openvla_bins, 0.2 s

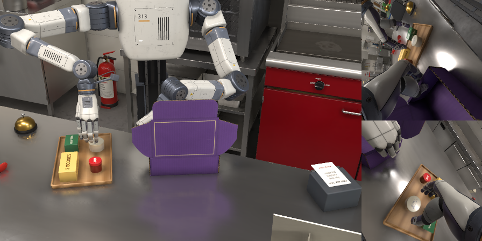R -313 36 1553, -3 76 65, 14 65 -75, 77, tips 15 1 125, 21 93 126, 4 93 125, -12 94 122, -28 95 107. L -112 89 1515, 5 99 14, 99 -3 -14, 3, tips 17 -35 124, 20 -54 126, 4 -52 125, -12 -50 121, -28 -49 109. Camera 921, 1 -86 -52

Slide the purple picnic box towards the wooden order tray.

128 128 128 128 128 128 205 128 128 128 128 128 128 128 128 128 128 128 128 128 128 128 128 128 128 128 128 128 0 127 149 137 129 112 135 128 123 131 128 127 128 128 128 128
